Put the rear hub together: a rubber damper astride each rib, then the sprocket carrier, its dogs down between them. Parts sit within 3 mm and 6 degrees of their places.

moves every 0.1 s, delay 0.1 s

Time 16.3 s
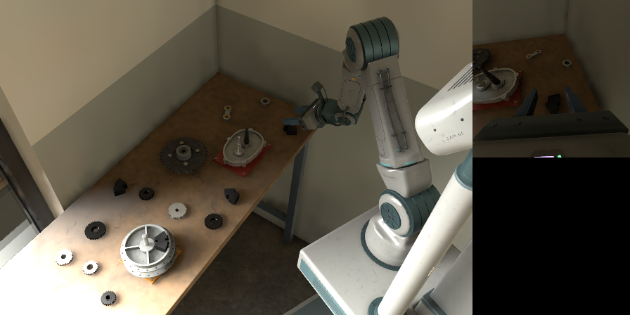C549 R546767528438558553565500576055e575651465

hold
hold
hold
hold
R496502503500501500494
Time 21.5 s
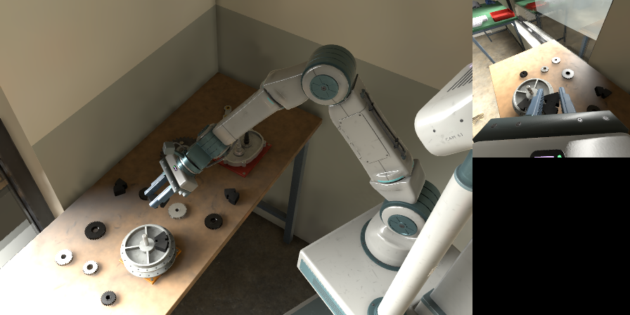C549 R442747429427558464455500589030e544651438

R497514496499495500500
R500506499
hold
hold
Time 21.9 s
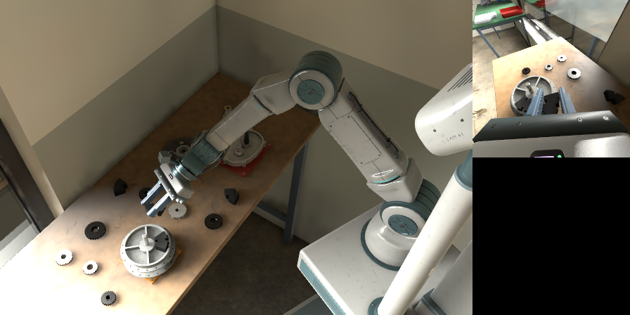C549 R441751428429558460451500587030e541654439

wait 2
R497500496
R492500491e494501492
R486501484e491504490
R483503479501500500500
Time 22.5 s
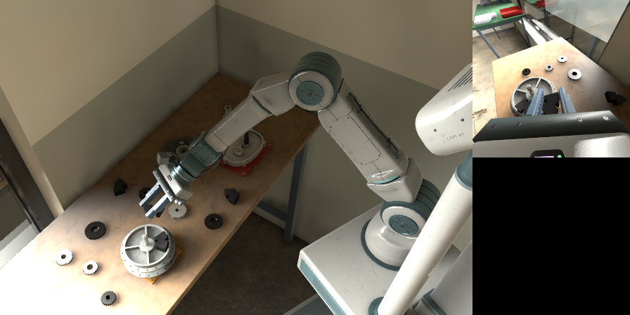C549 R438751426429558460451500587030e539655437

R486508483501501500500
R491512490
R496512496
R500509499
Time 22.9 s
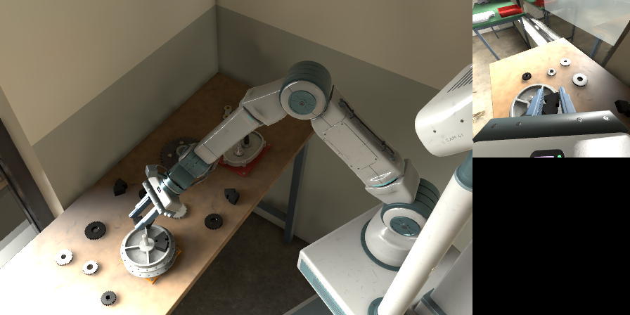C549 R433755420429559461452500588030e535659436

hold
hold
hold
R500501500
R501503499
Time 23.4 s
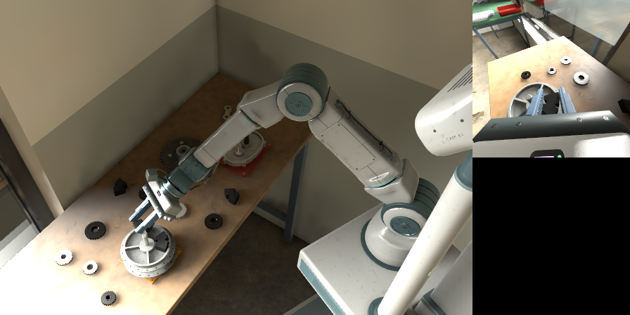C549 R433757420429558461452500588030e534659436

R501505499
R501506498500499500500
R501506499
R500505499
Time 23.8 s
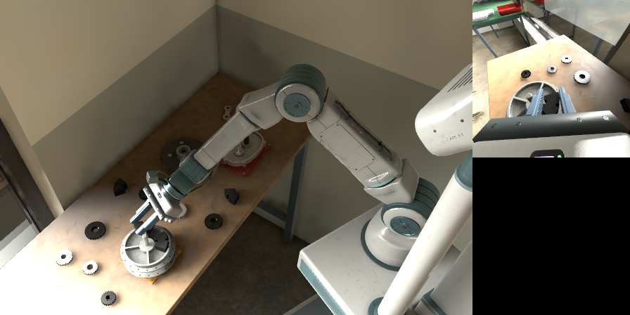C549 R433759419429558461451500587030e533661437

R500504500
R500505500
R501506501
R500508501500500500500
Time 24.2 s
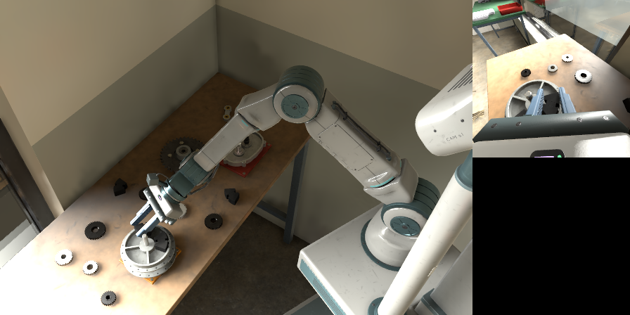C549 R433760419429558460451500587030e533662437

R499500500500500500500
hold
hold
R501500500
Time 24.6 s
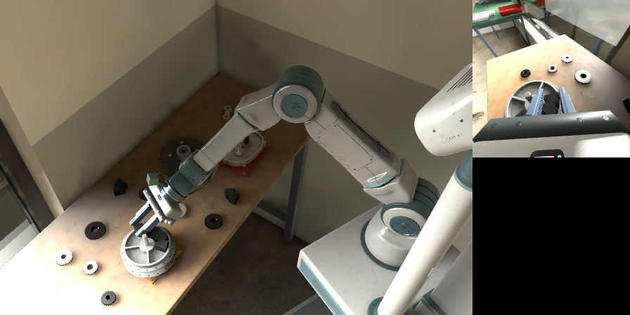C549 R433761419429558460451500587030e533662437

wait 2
R500499500
R500497500
R501497500
hold
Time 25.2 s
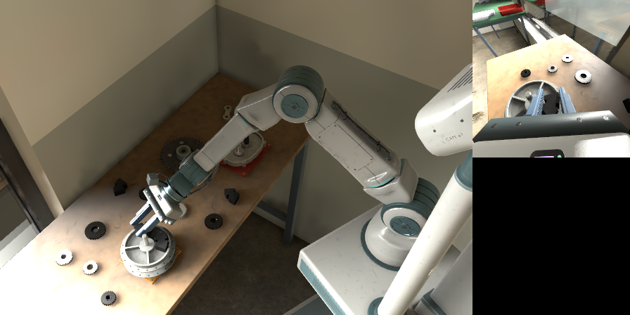C549 R433760419429558460451500587030e533661437

R501501500
R501504500
R501505500
R500505500
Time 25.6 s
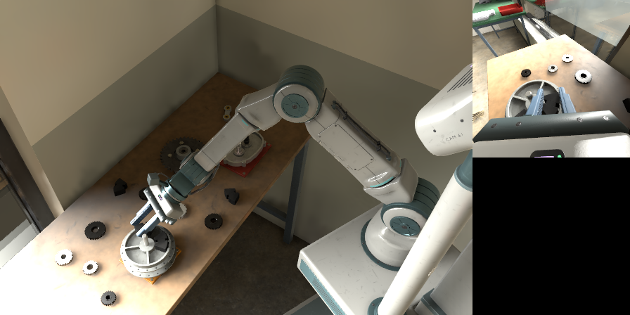C549 R433761419429558460451500587030e533662437

R500506500
R500506500
R500505500
R500505500
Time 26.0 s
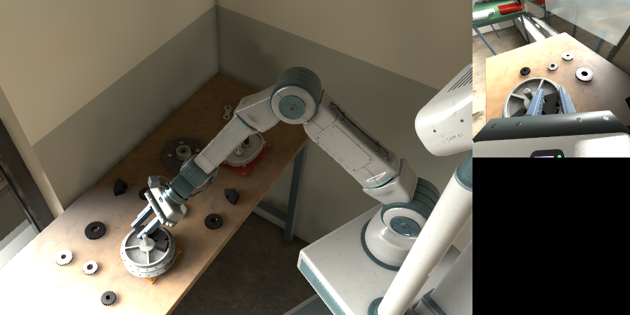C549 R433764419429558460451500587030e532663438

R500506500
R500509500
R499501500500500500500
hold
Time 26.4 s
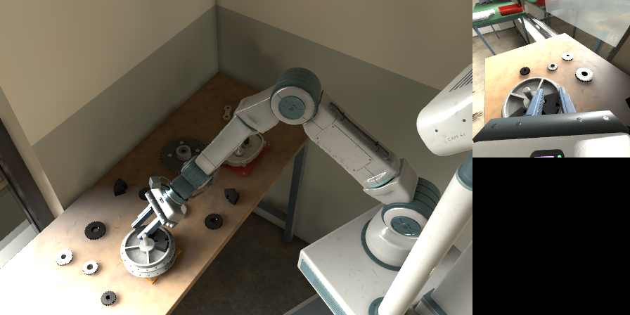C549 R433764419428556460451499587030e532664438

hold
hold
hold
R500500500
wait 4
R500500500500500500510
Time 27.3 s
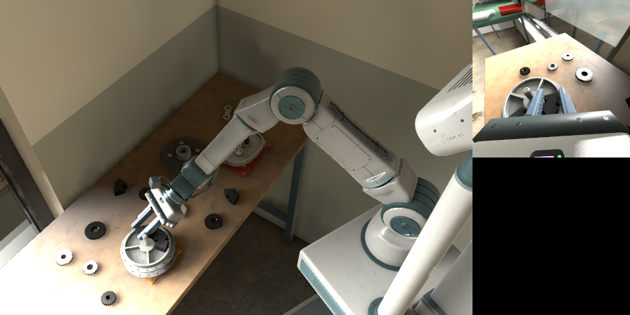C549 R433764419428557460451499587030e532663438

R500500500500500500506
hold
R500500500
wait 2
R500493500
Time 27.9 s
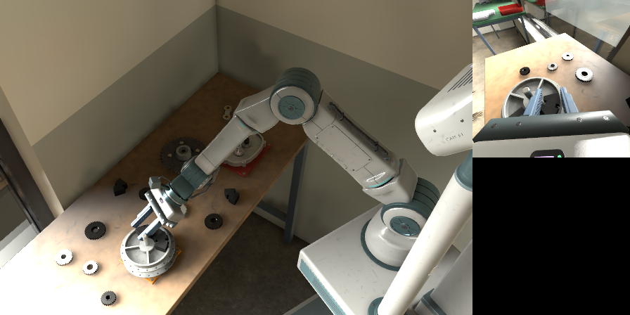C549 R433764419428557460451499587036e532664438

R500484500
R500469500
R498460503500501500500
R493466516500508500500
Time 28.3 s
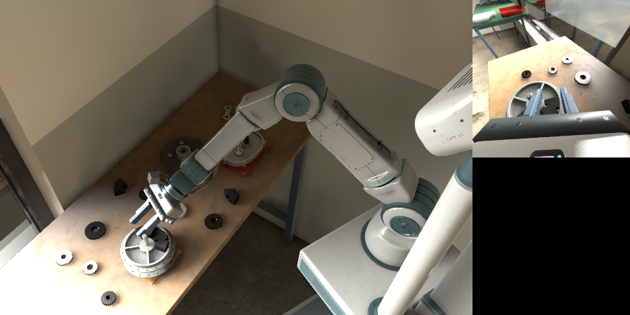C549 R433754419428557460451499587036e537657436

R487482531499515501500
R483501542499519501500
R482515546500519501540
R481522547500518501500
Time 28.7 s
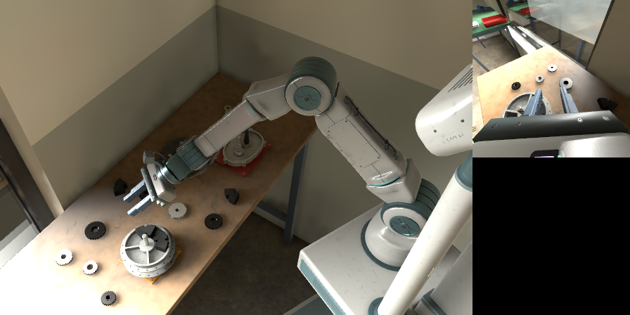C549 R427749433420556477472500596041e537658437

R481525548500518501500
R481527549500518501500
R481527548500517501500
R483524542501515501500
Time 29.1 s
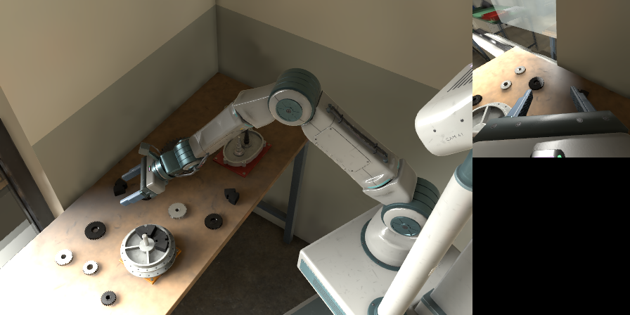C549 R420760454416555498498501600076e528668437

R486519535501513501500
R490512524501509501500
R494507515501505501500
R498503507
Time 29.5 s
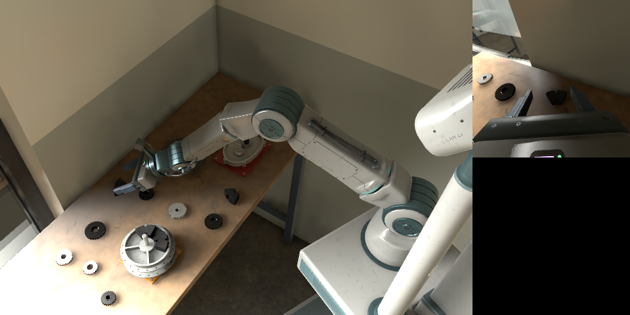C549 R414767467416554512514500599076e522676436

R499500502500501500500
hold
hold
R496502500500500500494
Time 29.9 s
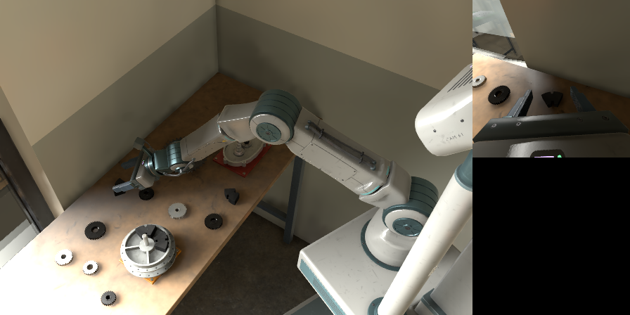C549 R414767468417554513515500599076e522676435

R491504501
R488510502
R488515502500501501500
R492517501
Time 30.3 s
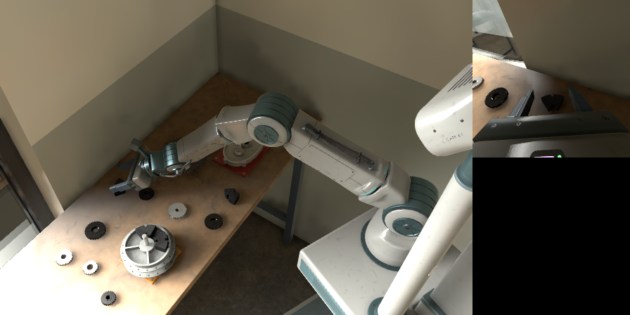C549 R410770469417554513516500599070e519682436

R496515500
R500510501
R501506500
R500503500
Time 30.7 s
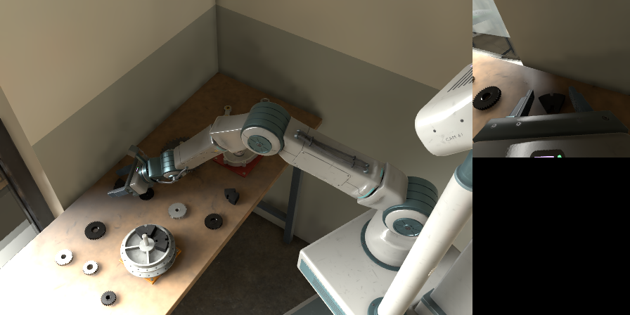C549 R408776469416553514516500599070e517686436

R500502500
hold
R500500500500500500478
hold
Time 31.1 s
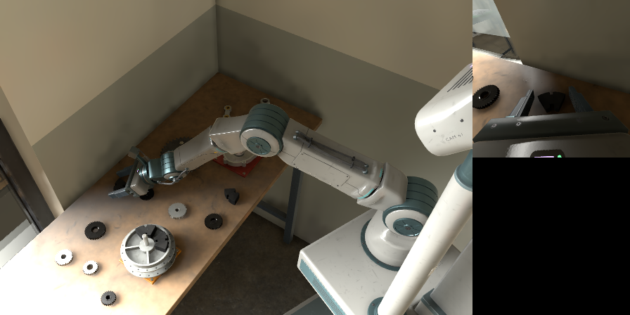C549 R408777469416553514516500599067e517687436

hold
hold
hold
hold
R501492500
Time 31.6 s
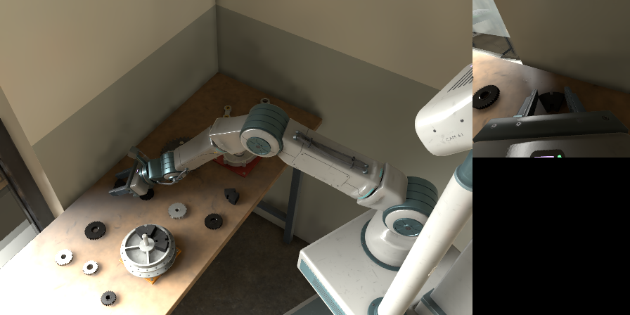C549 R408777469416553514516500599053e517687436

R502483498500499500500
R508471489500497500500
R515464479500495500500
R522462467500493500500
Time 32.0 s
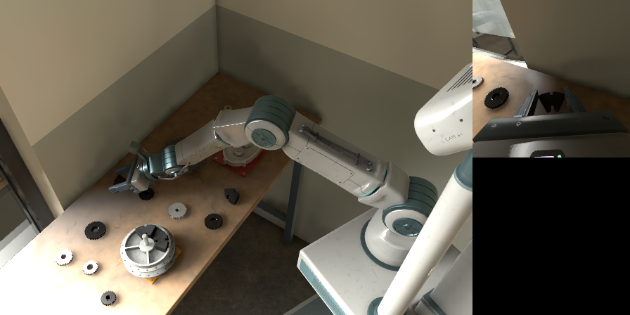C549 R411766465416553511512500599053e521676435

R528467459500493500500
R532472455500492499500
R533475454500492499500
R534478453499492500500
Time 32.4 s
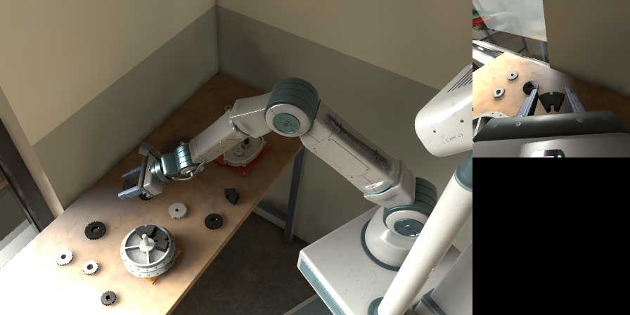C549 R424753446415553501501500600053e531659426

R534481451499492500500
R534484450500492500500
R534488451500493500500
R531493457500494500500
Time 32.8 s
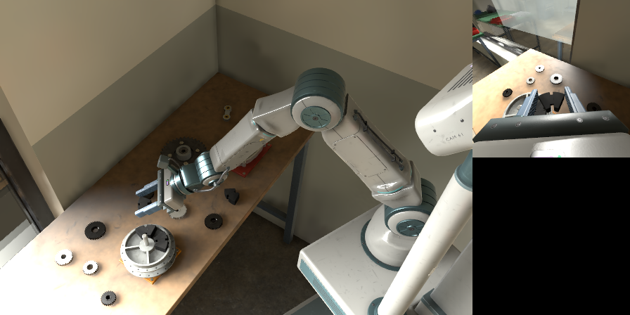C549 R439746424415553492490500600053e542647417

R526498465500495500500
R518501476500496499500
R510502485
R504502494500499500500
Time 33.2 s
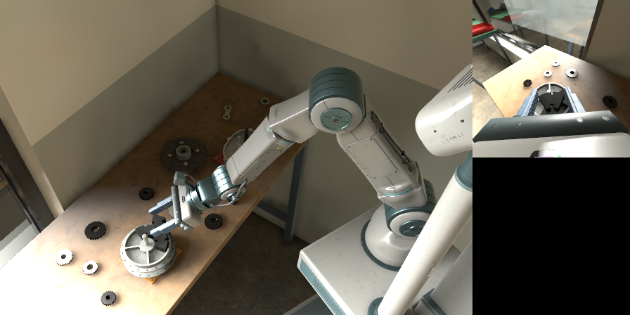C549 R447746413416553487485500599053e546643412

R501501499
hold
hold
R494500498
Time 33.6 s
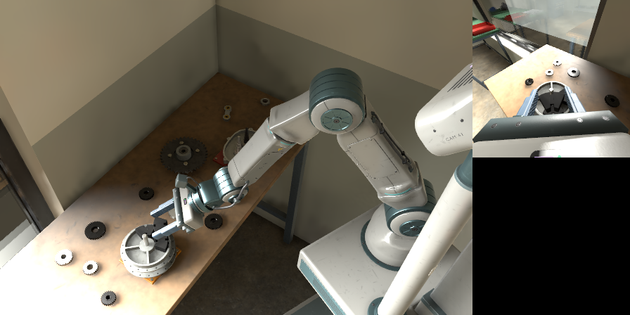C549 R447746413416553487484500599053e546643412

R487500497
R478500496
R472500495
R468502494
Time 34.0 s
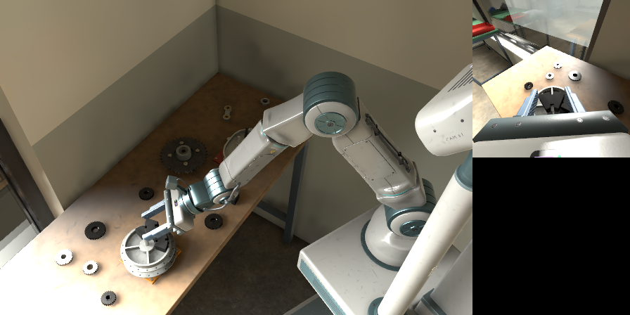C549 R439746411416553487484500599053e541646412

R468505494
R475514495
R483522497
R491524499
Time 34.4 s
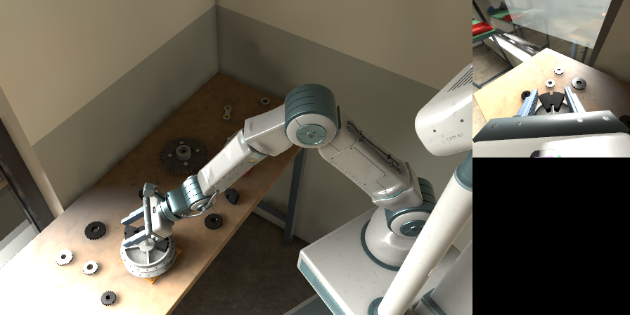C549 R427752409416553487484500599053e533654411

R497522499
R500516500
R500509500
R500504501
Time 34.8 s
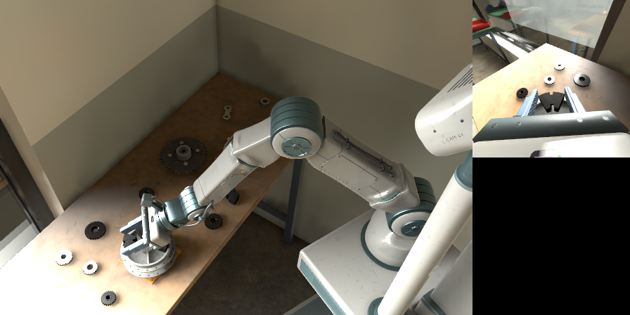C549 R426759409416553487484500599053e528659410

hold
hold
R501499500
hold
R501502500
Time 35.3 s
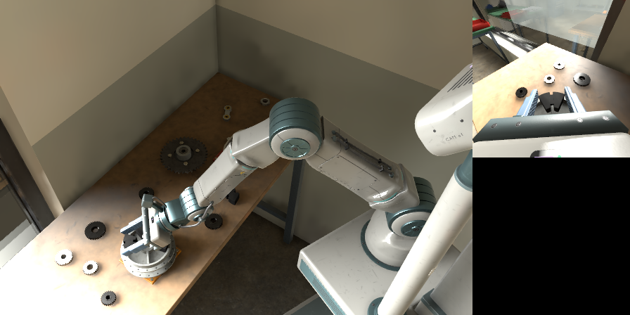C549 R426759409416553487484500599053e528659410

R501505500
R501506500
R500505500
R500505500
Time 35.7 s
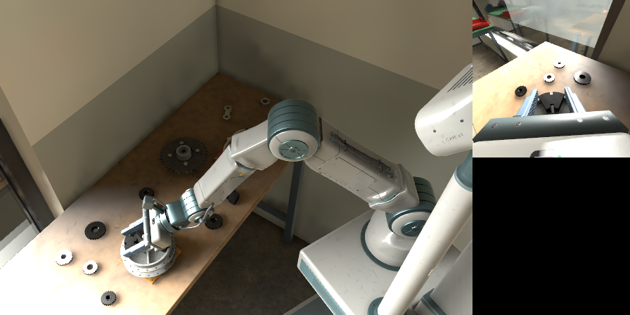C549 R427762409416553487484500599053e527660410

R500506500
R499506499
R500505499
R500505499
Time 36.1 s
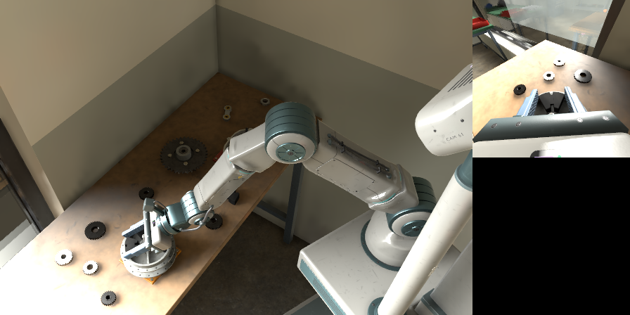C549 R427764409416553487484500599053e526662409

R500506500
R500509500
R499501500500500500500
hold
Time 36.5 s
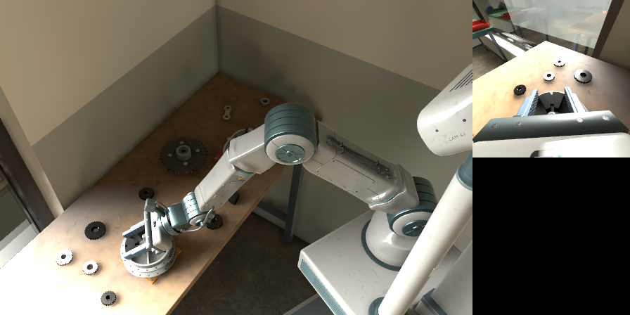C549 R427764409415552487485501599053e526662409

hold
hold
hold
R500500500
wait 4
R500500500500500500519
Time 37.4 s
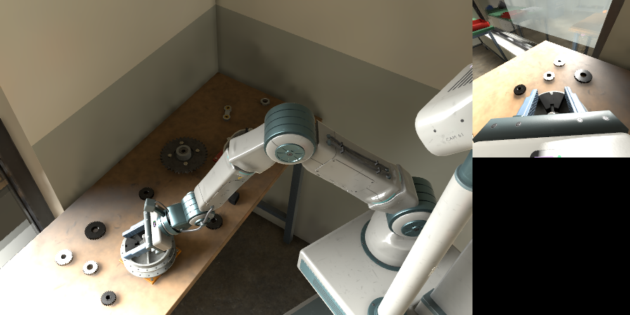C549 R427764409416552487485500599053e526662409

hold
hold
hold
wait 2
R500493500
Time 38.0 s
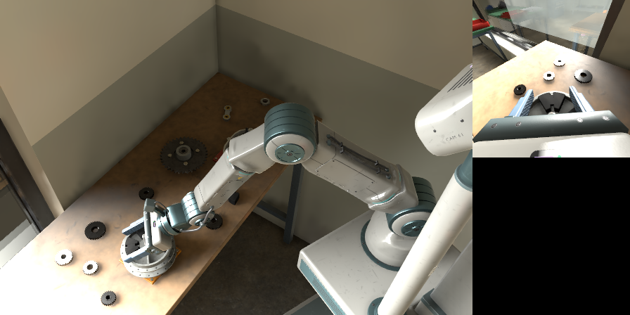C549 R427764409416552487485500599072e526662409

R500484501
R504471504500504500500
R510463507500508499500e525473486
R517465511501512497500e528473473
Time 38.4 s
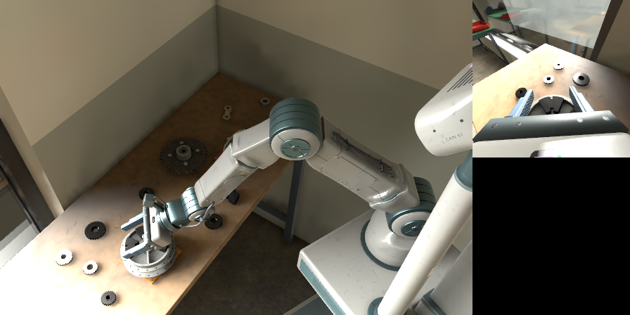C549 R428755410415552490489501599072e533654407

R522473517501516495500e527478463
R525482520500518494500e524484456
R528488522500519493483e521490455
R532493525500521492500e520494459
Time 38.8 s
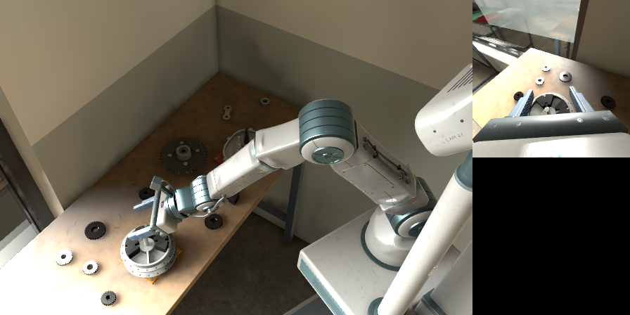C549 R438745417419558509512501599072e543646390

R536497529499523492500e518497466
R538502531498523493500e514500470
R539506531498523494500e510504472
R540509531499524496500e505509469
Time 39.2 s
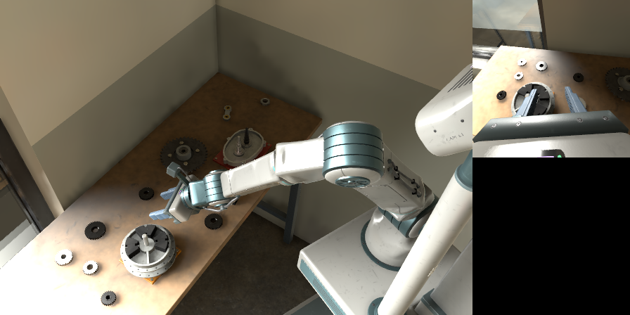C549 R454744429433567531543501590055e550646377

R541512532500524498500e500515465
R540514531502523501500
R539516530504522502500
R538517529505522503500
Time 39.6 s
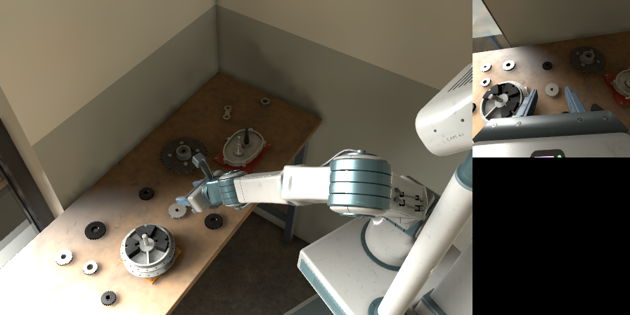C549 R471750442448568552571501570055e548655362

R537519529505522504500
R536521527505521503500
R534523526505521502500
R529523522504519501500
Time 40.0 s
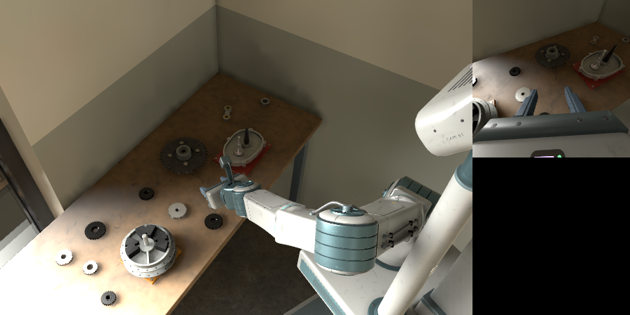C549 R487759453465562570590500544055e541673349

R522521517502516500500
R515515511501512500500
R508510506500507500500
R503505502500503500500e497499503
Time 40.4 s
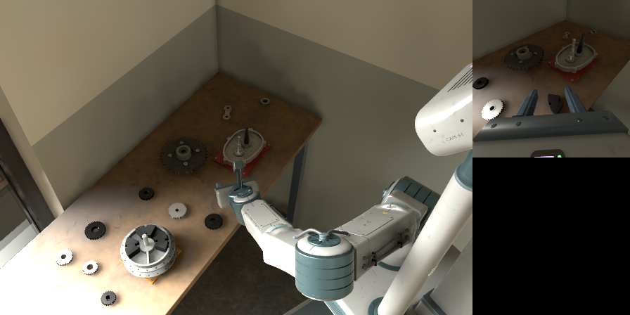C549 R496767460481559578597500524055e536681348

R501501501
hold
hold
R499502504500501500494
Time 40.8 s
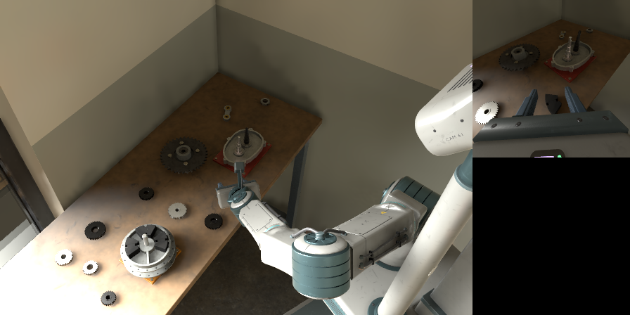C549 R496767460482559578597500523055e535681349

R497505507500502500500
R497512508499502500500
R498517507
R499517505500501500500
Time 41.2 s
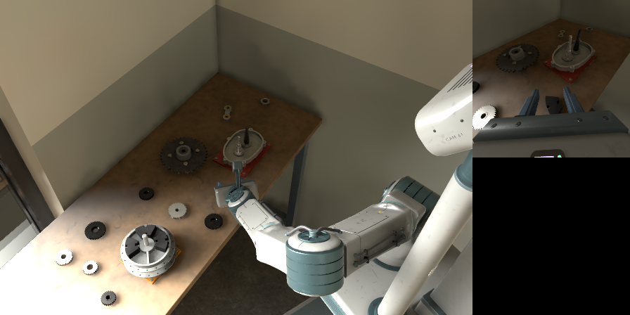C549 R495771463484560578598500520049e531684352

R500515502
R500510500
R500506500
R500503500
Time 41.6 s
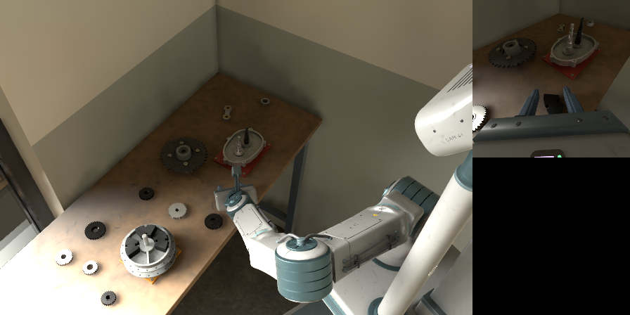C549 R495777463484560579598500520049e529690351

hold
hold
R500500500500500500477
hold
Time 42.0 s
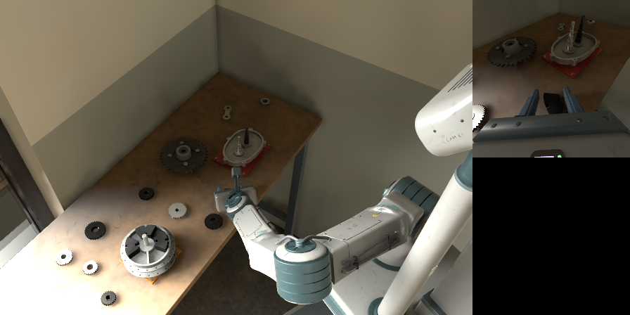C549 R495777463484560579598500520049e529690351

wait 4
R501500500500500500495
hold
hold
R500500500
hold
Re499495504
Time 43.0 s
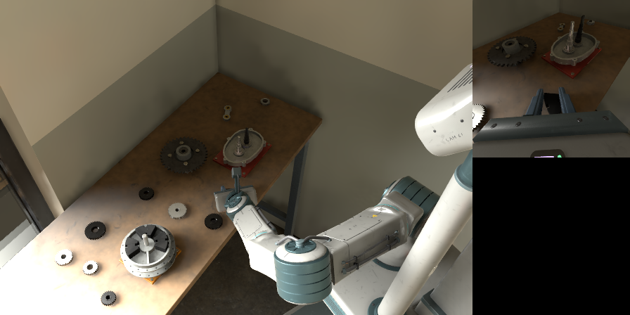C549 R495777463484560579598500520030e529690351

hold
hold
Re499494505
hold
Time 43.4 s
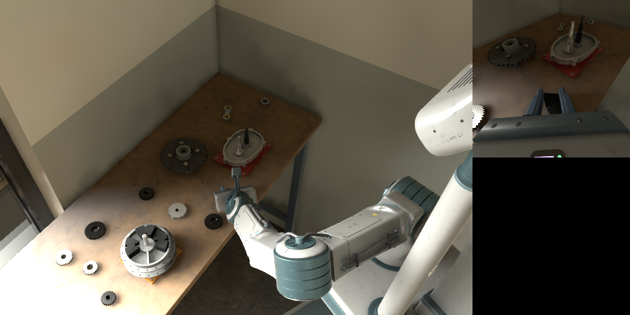C549 R495777463484560579598500520030e528688353

Re498490510
Re498485514
Re497479520
R500501500e497475526
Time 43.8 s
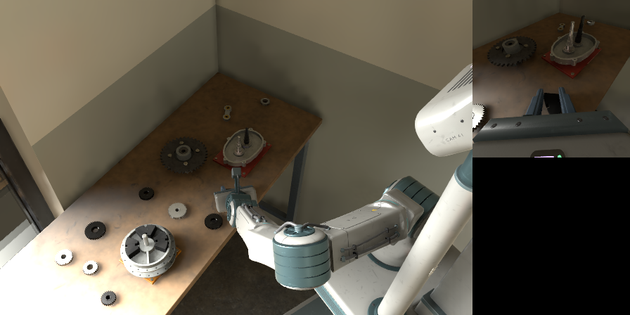C549 R495777463484560579598500520030e528681358

Re497473532
Re498472536
R500501500499500500500e498474538
Re498477539
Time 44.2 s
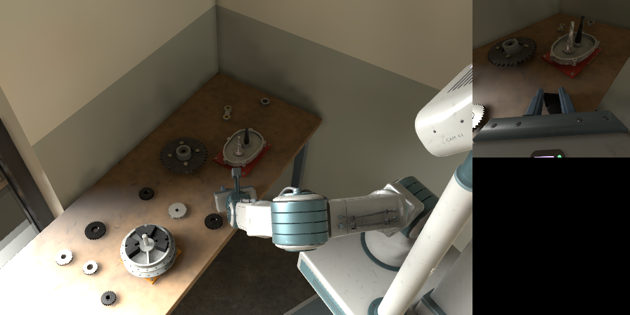C549 R495777463484559579598500520030e527670373

Re499480539
R500502500e500483540
Re501486540
R500502500e501488539
